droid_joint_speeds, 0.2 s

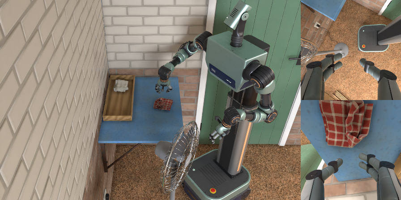R joints -26 49 127 31 -107 64, 253 -426 906, -18 -30 -94, 79 -61 5, 38, tips 0 -28 145, 12 27 146, -12 27 146. L joints -26 2 144 18 -110 3, 274 180 942, 10 -26 -96, -99 7 -12, 42, tips 0 30 146, 12 -29 146, -12 -29 147. Torso joints 800. Base. Camera 1309 1116 2322, -41 -66 -63, -85 53 -1

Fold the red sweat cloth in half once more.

[0.00, -0.01, 0.01, 0.03, 0.06, -1.12, 0.70, 0.000, 0.000, 0.000, 0.000, 0.000, 0.000, 0.000, 0.000, 0.000, 0.00, 0.00, 0.00, 0.00, 0.00, 0.00, 0.66, 0.000, 0.000, 0.000, 0.000, 0.000, 0.000, 0.000, 0.000, 0.000, 0.000, 0.000, 0.000, 0.00]
